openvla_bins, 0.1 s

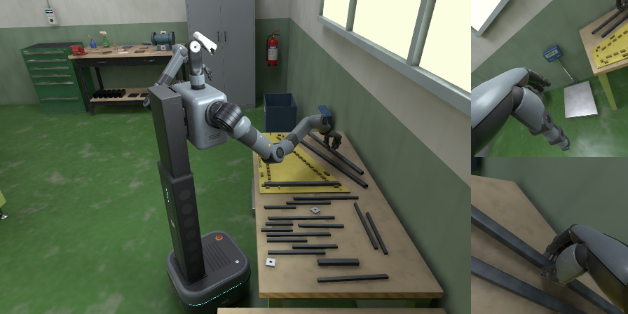R 536 -52 1736, 8 85 52, 93 -25 26, 14, tips 16 33 123, 25 63 124, 6 63 124, -13 42 57. L -214 -487 1955, 9 85 52, -93 26 -26, 96, tips 17 13 122, 29 -106 123, 6 -107 125, -18 -107 121. Base. Camera 909, -4 -86 -51

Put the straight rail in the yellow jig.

126 127 127 128 128 128 0 128 128 128 128 128 128 128 128 128 128 128 128 128 128 128 128 128 128 255 128 128 128 128 128 128 128 128 128 128 128 128 128 128 128
